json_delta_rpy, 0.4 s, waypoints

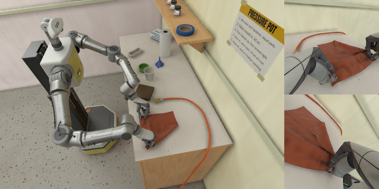R 591 -624 15, -3 -21 -98, 98 -18 1, 0, tips 18 47 132, 18 56 134, 7 49 68, -11 46 60. L 582 -426 16, -6 -56 -83, -100 6 3, 2, tips 16 -33 135, 18 -57 136, 7 -47 80, -11 -44 72. Camera 572 -1055 984, 1 65 -76, 99 -10 -7

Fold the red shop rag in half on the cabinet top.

{"right": {"position": {"x": -0.2, "y": -1.4, "z": -5.7}, "rotation": {"roll": 0.1, "pitch": 0.4, "yaw": -0.1}, "thumb": {"thumb_x": 3.0, "thumb_y": 26.0, "thumb_z": -13.0}, "index": {"index_x": 5.8, "index_y": -26.0, "index_z": -14.1}, "middle": {"middle_x": -0.1, "middle_y": -0.5, "middle_z": 0.8}, "ring": {"ring_x": 0.0, "ring_y": 0.0, "ring_z": -0.1}}, "left": {"position": {"x": 2.1, "y": -1.0, "z": -5.6}, "rotation": {"roll": 0.3, "pitch": -0.2, "yaw": 0.2}, "grip": 0.00, "thumb": {"thumb_x": 2.2, "thumb_y": -12.5, "thumb_z": -0.6}, "index": {"index_x": 0.7, "index_y": 4.6, "index_z": -1.3}, "middle": {"middle_x": 0.0, "middle_y": 0.0, "middle_z": 0.1}, "ring": {"ring_x": 0.0, "ring_y": 0.0, "ring_z": 0.1}}}
